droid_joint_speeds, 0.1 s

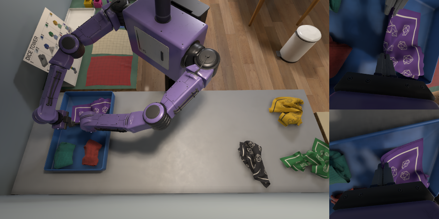R joints 84 16 67 42 -46 -93 -79, 621 -205 831, -15 -4 -99, -74 -65 14, 6. L joints 80 3 73 61 90 59 -14, 539 -111 829, -1 -41 -91, -76 -59 27, 3. Torso joints 775. Base. Camera 526 426 1757, -31 -28 -91, -65 76 -1

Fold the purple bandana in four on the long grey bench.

[-0.15, -0.30, 0.01, -0.52, 0.01, 0.02, -0.19, 0.98, -0.06, -0.09, -0.01, -0.29, 0.05, 0.14, -0.25, 0.98, 0.000, 0.000, 0.000, 0.00]
